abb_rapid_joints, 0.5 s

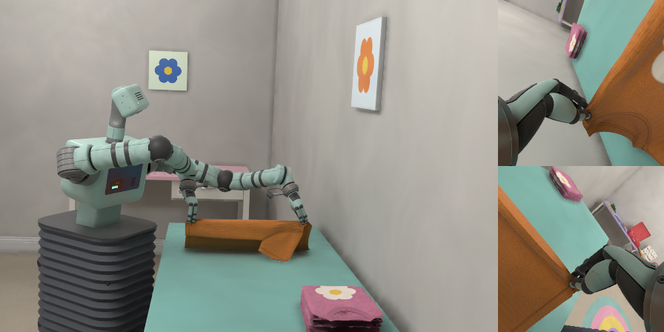R joints 121 4 -92 93 -135 128 -68, 363 99 145, -1 -3 -100, 69 -73 2, 0, tips 13 27 105, 18 41 105, 3 40 106. L joints 59 51 -20 66 83 -72 -24, 700 363 143, 31 26 -91, -70 72 -3, 0, tips 13 -33 105, 18 -45 105, 3 -39 106. Torso joints 194. Base. Camera 1560 -1595 656, -49 86 -14, 87 50 4
T_ROB_R: MoveAbsJ [120.7,3.6,-91.9,93.5,-135.0,127.8,-67.7], vmax, fine, tool0;
T_ROB_R: g_MoveTo 0.3;
T_ROB_R: Set_thumb [13.2,27.3,104.9];
T_ROB_R: Set_index [18.0,40.6,105.0];
T_ROB_R: Set_middle [2.8,39.9,105.8];
T_ROB_L: MoveAbsJ [59.0,50.7,-20.1,66.1,82.8,-72.0,-24.1], vmax, fine, tool0;
T_ROB_L: g_MoveTo 0.0;
T_ROB_L: Set_thumb [12.6,-32.9,105.0];
T_ROB_L: Set_index [18.1,-45.0,105.0];
T_ROB_L: Set_middle [3.5,-39.4,106.4];
Set_torso [193.6];
Set_base [0.0,0.0,0.0];

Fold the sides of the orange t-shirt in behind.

T_ROB_R: MoveAbsJ [122.5,4.3,-91.4,94.3,-134.0,128.2,-69.1], vmax, fine, tool0;
T_ROB_R: g_MoveTo 0.0;
T_ROB_R: Set_thumb [18.2,66.1,83.1];
T_ROB_R: Set_index [14.2,15.4,89.0];
T_ROB_R: Set_middle [4.7,26.2,96.9];
T_ROB_L: MoveAbsJ [58.3,52.2,-19.5,68.4,83.3,-72.7,-21.8], vmax, fine, tool0;
T_ROB_L: Set_thumb [18.3,-71.0,81.8];
T_ROB_L: Set_index [16.1,-22.4,91.5];
T_ROB_L: Set_middle [4.8,-24.7,96.7];
Set_base [0.0,-0.2,0.0];
